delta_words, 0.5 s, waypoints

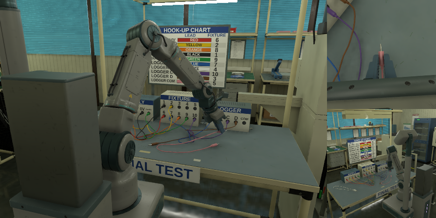R 269 397 1030, 46 87 20, 39 0 -92, 10. Base. Camera 466, 0 28 96, 100 0 0

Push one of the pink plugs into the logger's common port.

R right 103 up 19 away 71 ccw 36 close 10 B500500500
